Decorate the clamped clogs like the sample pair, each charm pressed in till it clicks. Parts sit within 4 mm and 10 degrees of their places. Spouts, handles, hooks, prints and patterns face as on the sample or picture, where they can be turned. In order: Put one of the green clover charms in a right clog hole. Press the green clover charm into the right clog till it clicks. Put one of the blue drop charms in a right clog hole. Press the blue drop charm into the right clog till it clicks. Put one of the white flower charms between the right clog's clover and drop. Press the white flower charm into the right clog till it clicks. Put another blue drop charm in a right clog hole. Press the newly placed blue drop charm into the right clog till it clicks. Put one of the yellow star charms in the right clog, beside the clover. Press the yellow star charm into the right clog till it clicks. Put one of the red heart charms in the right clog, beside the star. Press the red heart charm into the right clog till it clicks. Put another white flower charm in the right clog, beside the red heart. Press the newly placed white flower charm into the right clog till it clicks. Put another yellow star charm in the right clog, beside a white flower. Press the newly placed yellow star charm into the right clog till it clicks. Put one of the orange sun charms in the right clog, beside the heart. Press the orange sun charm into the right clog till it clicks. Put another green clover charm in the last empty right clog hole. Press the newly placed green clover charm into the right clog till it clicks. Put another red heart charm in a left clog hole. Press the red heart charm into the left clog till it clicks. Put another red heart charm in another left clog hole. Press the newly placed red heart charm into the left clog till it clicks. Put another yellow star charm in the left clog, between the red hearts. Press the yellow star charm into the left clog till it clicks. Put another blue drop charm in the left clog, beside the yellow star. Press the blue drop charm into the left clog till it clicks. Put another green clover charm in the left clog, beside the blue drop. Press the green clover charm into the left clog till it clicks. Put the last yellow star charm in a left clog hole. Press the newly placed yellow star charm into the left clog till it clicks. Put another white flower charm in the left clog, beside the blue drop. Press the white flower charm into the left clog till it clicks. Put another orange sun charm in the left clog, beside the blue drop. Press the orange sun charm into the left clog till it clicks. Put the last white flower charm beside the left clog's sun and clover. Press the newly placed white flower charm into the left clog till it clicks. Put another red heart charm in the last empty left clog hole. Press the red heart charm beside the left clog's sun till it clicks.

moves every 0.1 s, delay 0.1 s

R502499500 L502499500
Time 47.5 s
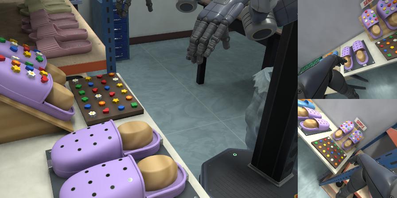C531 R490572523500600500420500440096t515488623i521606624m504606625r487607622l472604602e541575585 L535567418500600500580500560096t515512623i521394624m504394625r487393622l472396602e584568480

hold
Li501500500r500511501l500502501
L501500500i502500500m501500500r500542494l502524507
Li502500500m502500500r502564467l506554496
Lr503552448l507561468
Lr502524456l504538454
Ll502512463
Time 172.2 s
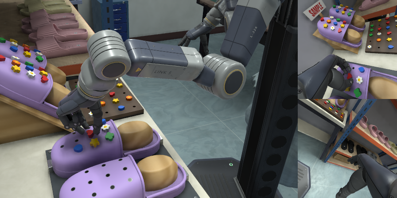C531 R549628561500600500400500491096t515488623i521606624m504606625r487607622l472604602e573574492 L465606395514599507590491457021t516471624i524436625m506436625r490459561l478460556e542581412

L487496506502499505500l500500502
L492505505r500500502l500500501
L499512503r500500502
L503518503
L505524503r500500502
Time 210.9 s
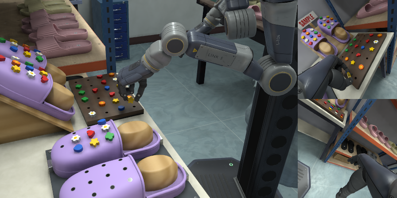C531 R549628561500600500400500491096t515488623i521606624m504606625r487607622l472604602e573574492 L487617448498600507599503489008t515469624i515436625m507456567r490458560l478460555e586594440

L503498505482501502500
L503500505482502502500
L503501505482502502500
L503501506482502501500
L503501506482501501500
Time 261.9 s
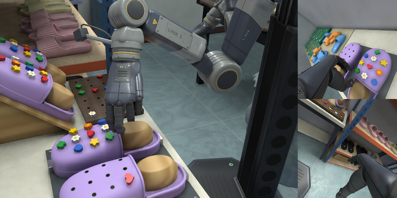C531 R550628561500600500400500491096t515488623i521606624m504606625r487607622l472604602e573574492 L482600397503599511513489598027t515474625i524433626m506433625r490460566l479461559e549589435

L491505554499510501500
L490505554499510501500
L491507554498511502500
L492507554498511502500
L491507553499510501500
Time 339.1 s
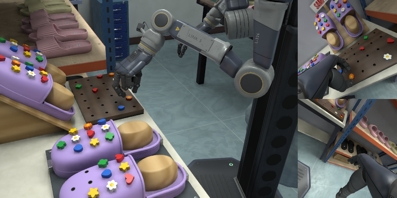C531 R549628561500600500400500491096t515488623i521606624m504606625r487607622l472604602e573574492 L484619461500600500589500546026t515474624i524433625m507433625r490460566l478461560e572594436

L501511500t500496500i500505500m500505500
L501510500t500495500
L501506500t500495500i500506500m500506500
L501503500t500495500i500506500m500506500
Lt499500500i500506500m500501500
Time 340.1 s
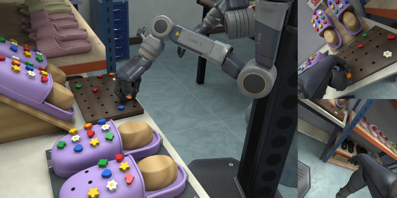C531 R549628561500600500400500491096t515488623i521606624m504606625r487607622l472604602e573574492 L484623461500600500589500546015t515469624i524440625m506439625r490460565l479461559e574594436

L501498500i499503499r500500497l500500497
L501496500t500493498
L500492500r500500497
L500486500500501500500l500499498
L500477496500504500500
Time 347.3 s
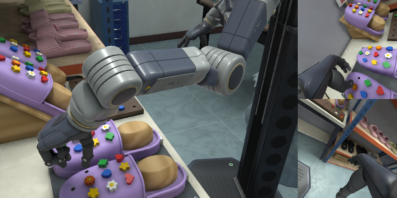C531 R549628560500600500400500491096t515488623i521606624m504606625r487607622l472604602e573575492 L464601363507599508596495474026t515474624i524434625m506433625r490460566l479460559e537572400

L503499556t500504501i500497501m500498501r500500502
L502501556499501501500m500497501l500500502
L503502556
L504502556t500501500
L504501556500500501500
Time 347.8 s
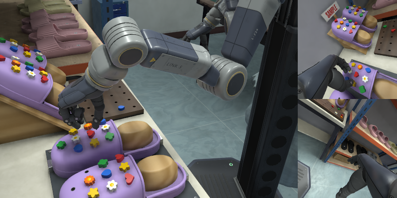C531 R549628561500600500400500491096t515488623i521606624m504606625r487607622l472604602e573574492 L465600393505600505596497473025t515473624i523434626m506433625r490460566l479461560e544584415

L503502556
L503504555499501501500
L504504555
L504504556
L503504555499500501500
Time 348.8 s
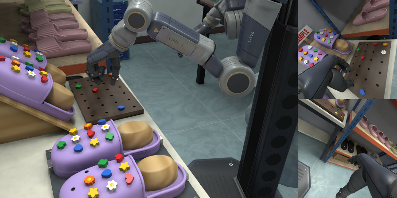C531 R549628561500600500400500491096t515488623i521606624m504606625r487607622l472604602e573574492 L469605457502600503596499472025t515473624i523433626m506433625r490460566l479461559e557592434

L503508555
L503509554499501501500
L504512552
L503517544
L503521533500500501500e495498503
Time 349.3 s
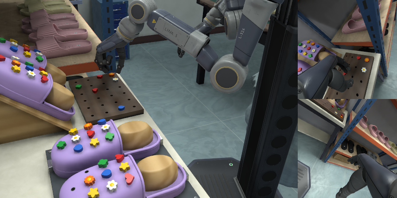C531 R549628561500600500400500491096t515488623i521606624m504606625r487607622l472604602e573574492 L470610484501600501596499471025t515473624i523433626m506433625r490460566l479461559e554591438

L502519518
L501514505500500501500
L501507500
hold
hold
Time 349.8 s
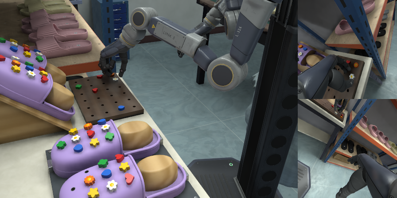C531 R549628561500600500400500491096t515488623i521606624m504606625r487607622l472604602e573574492 L470619493500600500596500471025t515473624i523433626m506433625r490460566l479461559e554591439

hold
hold
hold
L501500499
hold
L501500499
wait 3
L501506500
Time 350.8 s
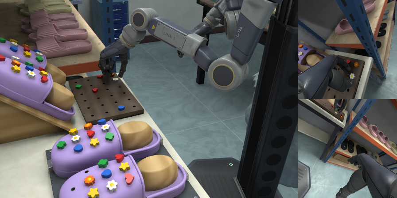C531 R549628561500600500400500491096t515488623i521606624m504606625r487607622l472604602e573574492 L470619492500600500596500471025t515473624i523433626m506433625r490460566l479461559e554591438

L501512500t500496500i500505500m500504500
L501510500t500495500i500506500
L501506500i500506500m500505500
Lt500496500i500506499m500505500
Lt500501500i500501499m500505500
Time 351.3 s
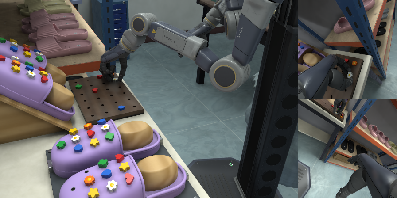C531 R549628561500600500400500491096t515488623i521606624m504606625r487607622l472604602e573574492 L470623492500600500596500471017t515470624i523438626m506437625r490460566l479461559e556592438

Lm500505500
Lt500497499i500502499m500500499
Lt500491498i500505499m500501499r500500498l500500499
Lt500492498i500504499m500500499r500500497l500500497
Lt500492498i499504499m500502499
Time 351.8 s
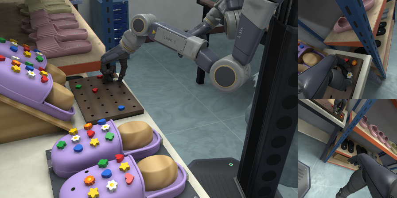C531 R549628561500600500400500491096t515488623i521606624m504606625r487607622l472604602e573574492 L470623492500600500596500471015t515470624i524440625m506440625r490460566l479461559e556592438

L501498500m500503499r500500497
L501496500t501493499r500500497l501499498
L501492500l501499498
L501486500500501500500i499505499r500500497l501499498
L500477496499502499500t501493498l500500498
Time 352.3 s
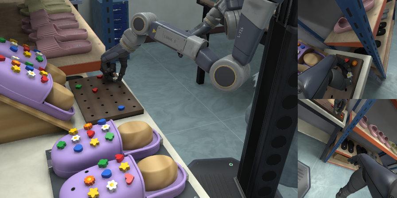C531 R549628561500600500400500491096t515488623i521606624m504606625r487607622l472604602e573574492 L471622492500600500596500471014t515469624i524440625m506440625r490460561l479460555e555592438

L499471489499502498500
L499474473499502498500r499499498l500499498
L499480457499503498500
L499485449499503498500
L498488448499502498500
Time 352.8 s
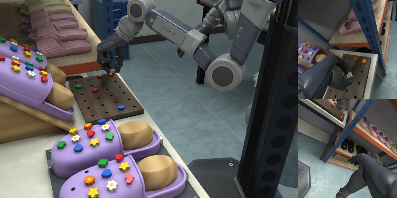C531 R549628561500600500400500491096t515488623i521606624m504606625r487607622l472604602e573574492 L470609481503600499594497467014t515469624i524440626m506440625r490459558l479459553e553591437

L498490448499502497500m500502499r500498499
L498491448499503497500
L498491448499503498500
L498492448499503498500
L499493448499502497500
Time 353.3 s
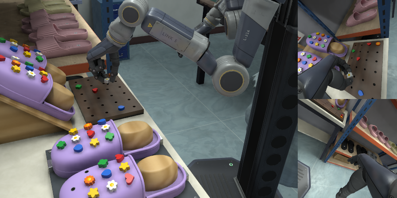C531 R549628561500600500400500491096t515488623i521606624m504606625r487607622l472604602e573574492 L468603449507600497592492462014t515469624i524440626m506440625r490457557l479459552e552590430

L498493448499502498500
L498494448499503498500
L498494448499503498500
L498495448499502497500t502492498
L499496448499502497500i499506498
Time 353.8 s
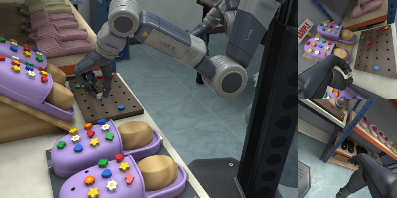C531 R549628561500600500400500491096t515488623i521606624m504606625r487607622l472604602e573574492 L467601423511599495590488458014t515469624i524440626m506440625r490457557l479459552e547587424

L499496448499502498500m500503499l500500499
L498496448499503498500t501490497r500500499
L498497448499503498500
L498498448499502498500i499506498
L499500448499502498500i499507498r500499499
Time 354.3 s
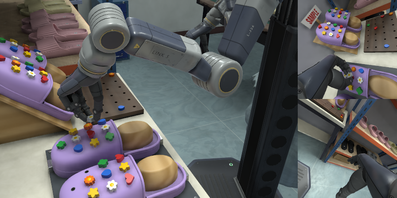C531 R549628561500600500400500491096t515488623i521606624m504606625r487607622l472604602e573574492 L466599394516599494587483453013t516468624i524440626m506440625r490458556l478459551e539579411

L499501450499503498500
L500506456499503498500
L502511465498502498500
L503513481
L503511494499501499500
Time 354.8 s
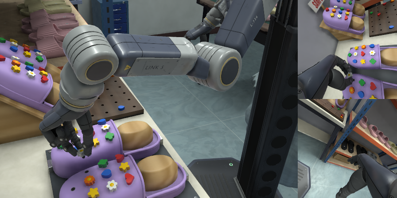C531 R549628561500600500400500491096t515488623i521606624m504606625r487607622l472604602e573574492 L466602368520598492584479450013t515468624i524440626m506440625r490457556l478459551e534568399

L502506501
L501501502
hold
L501499501
hold
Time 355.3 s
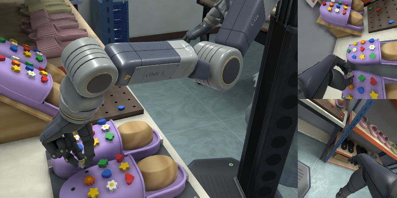C531 R549628561500600500400500491096t515488623i521606624m504606625r487607622l472604602e573574492 L466605366521597491583478449013t515468624i524440626m506440625r490457556l478459551e534568398

hold
hold
L501499502
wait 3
L501502501500502500500t502492498m500502499
L502505501501503500500t502493498i499506498
L503505500501502500500t502494498i499505498r500500501
L503504500t501494499m500501500r500501501l500500501
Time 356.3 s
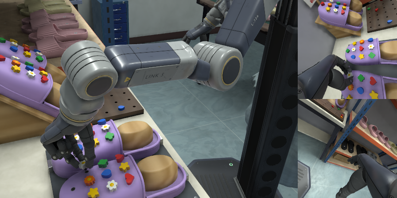C531 R549628561500600500400500491096t515488623i521606624m504606625r487607622l472604602e573574492 L467607366521597491582478447013t516469624i524440626m506440625r490457556l478459551e535568398

L502504501t501494499
L502503501t501496499i499503499
L502502501t500498500i500501500
L501502501t500501500i500499500m500499500r500499499l500500499
L501500501t500502500i500498500m500498500
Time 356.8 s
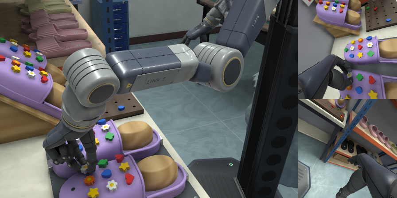C531 R549628561500600500400500491096t515488623i521606624m504606625r487607622l472604602e573574492 L467609366521597491582478446014t516469625i524440625m506440625r490458557l478459552e535569398

Lt500503500i500497500m500496500
L501498501t500504500i500497500
Lt500502500i500496500m500496500r500501502l501500501
Lr500503504l501503503
Lr500501505l501502505
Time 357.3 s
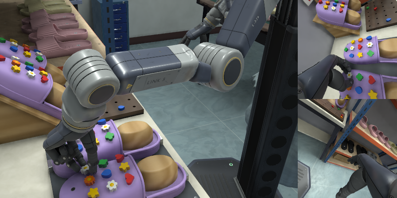C531 R550628561500600500400500491096t515488623i521606624m504606625r487607622l472604602e573574492 L467609366521597491582478446023t516474625i524436625m506436625r490457556l478459551e535569398

L500497501i500499500r500501503l500501503
L499492502501500502500t499499500r500500502l500500502
L496487504502500504500t499503500i500496500m500496500r500500502l500500502
L490491508502500505500r500500502
L485498511502500504500r500500502
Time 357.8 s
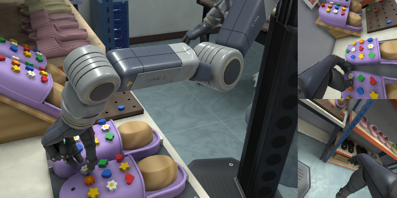C531 R549628561500600500400500491096t515488623i521606624m504606625r487607622l472604602e573574492 L466607366518598493582481446025t515473625i524433625m506433625r490459562l478461556e535568398

L491506508502500502500r500500502l501500502
L499512502
L505519499r500500502
L508524498l500500501
L508525499t499500500r500501501
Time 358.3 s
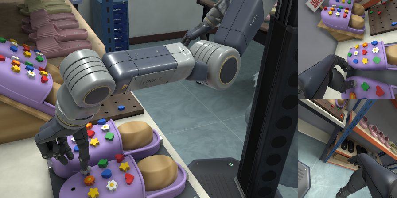C531 R550628561500600500400500491096t515488623i521606624m504606625r487607622l472604602e573574492 L462609369513599495583486446031t516476624i524430625m507430625r490459565l479461559e534568400

hold
hold
Lt500503502
L504521500t499503502
L501504502t499504503
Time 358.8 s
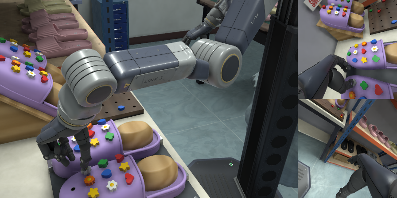C531 R550629561499600500400499491096t515488623i521606624m504606625r487607622l472604602e573574492 L462609369514599493583484446029t516474623i524430625m507430625r490460566l479461559e533568399

L498486505t499501502i500504500m500504500
L496476512502499503500t501498501
L497475523501497504500t501494498m500504499
L499485539500497502500t501489498i499505499m500505499r500500498l500500498
L499493550500497502500t500498500i500501500m500501500r500500501l500500501e509520521
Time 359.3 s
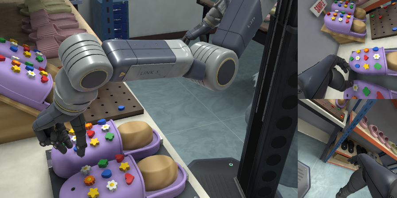C531 R549628560500600500400500491096t515488623i521606624m504606625r487607622l472604602e573574492 L460601376513599496585487448023t515472624i524434625m506434625r490460566l479461559e534572404

L498499554500497502500l500500501
L498501554500497501500
L499502553501497501500t500502500
L499502554501497502500
L499502554500497502500
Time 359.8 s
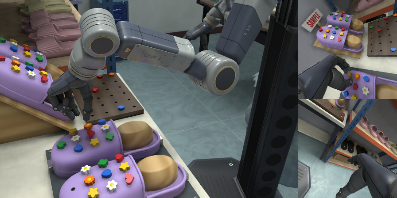C531 R549628561500600500400500491096t515488623i521606624m504606625r487607622l472604602e573574492 L459601402510599497587489453021t515471625i524435625m506435625r490460566l479461560e539580415

L499503554500497501500
L498504553500497501500
L498504554501497502500
L499503554501497502500
L499504553500497502500
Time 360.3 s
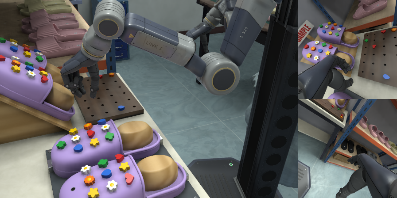C531 R549628561500600500400500491096t515488623i521606624m504606625r487607622l472604602e573574492 L458603435507600498591493458022t515472624i524435625m506435625r490460566l479461560e544587428

L499505553500497502500
L499505553501497502500
L499505553501497501500
L499505553501497501500
L499506553500497502500
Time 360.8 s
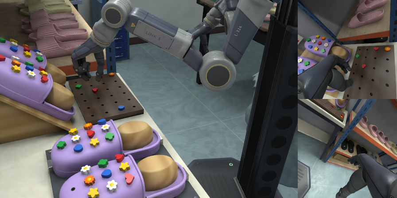C531 R550628561500600500400500491096t515488623i521606624m504606625r487607622l472604602e573574492 L457606461505600498593495463022t515472624i524435625m506435625r490460566l479461560e544587434

L499507553500497502500
L499508553501497502500
L499510550501497502500
L500516542501497502500
L500520531501497502500
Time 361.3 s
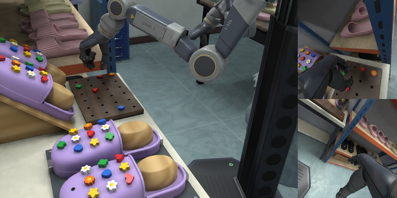C531 R549628561500600500400500491096t515488623i521606624m504606625r487607622l472604602e573574492 L456611493502600499595498469022t515472624i524435625m506435625r490460566l479461560e540585443

L500519517
L501514505500498501500
L502508499
L501502499
hold
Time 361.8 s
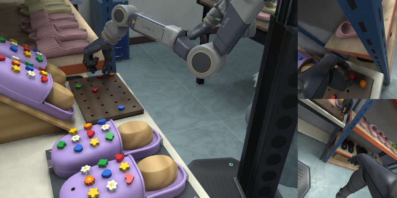C531 R549628561500600500400500491096t515488623i521606624m504606625r487607622l472604602e573574492 L455619499500600499596500473022t515472624i524435625m506435625r490460566l479461560e541585445

hold
hold
hold
L501499499
hold
L501500499
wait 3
L501506500
L501511500t500496500i500505500m500504500
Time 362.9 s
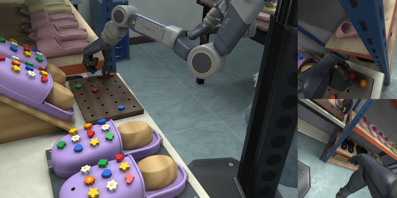C531 R549628561500600500400500491096t515488623i521606624m504606625r487607622l472604602e573574492 L455619499500600500596500473022t515472624i524435625m506435625r490460566l479461560e541585445

L501510500t500495500m500505500
L501506500t500495500i500506500m500505500
L501503500t500495500i500506500m500505500
Lt500501500m500505500
Lt500497499i499501499m500501499r500500499l500500499
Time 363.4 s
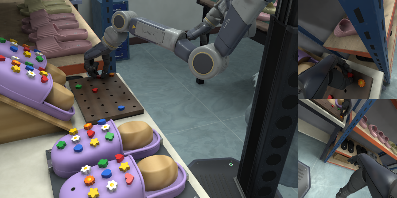C531 R549628561500600500400500491096t515488623i521606624m504606625r487607622l472604602e573574492 L455623499500600500596500473012t515467625i524441626m506440625r490460566l479461560e542586445

Lt501492497i499502498m500502498r500500497l501500497
Lt501489497
Lt501493498r500500497
L501499500i499503499r500500497l500500497
L501498500m499503499
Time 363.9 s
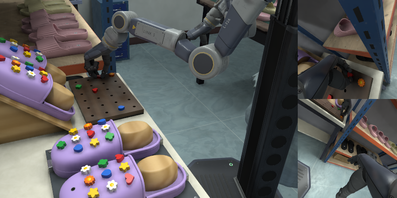C531 R550628561500600500400500491096t515488623i521606624m504606625r487607622l472604602e573574492 L455623499500600500596500473010t515466624i524441625m507441625r491460563l479461557e542586445

L501496500r500500497
L501491500r499500497l500499498
L501485499501499500500
L500478496501494499500
L500472489501489499500r500499499l500499499
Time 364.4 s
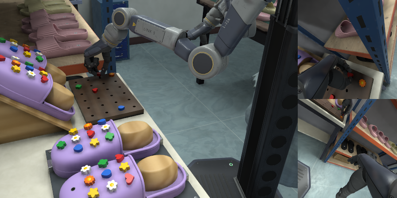C531 R549628561500600500400500491096t515488623i521606624m504606625r487607622l472604602e573574492 L455619499501600500597500474010t515466624i523441625m506441625r490460559l478460553e541585445

L501474474500487498500
L502480458500487497500
L502485450500487497500t500493498i499505499r500499499l500499499
L502488448500486498500t500492498m500504499
L502491448500486498500t500491498r500499498
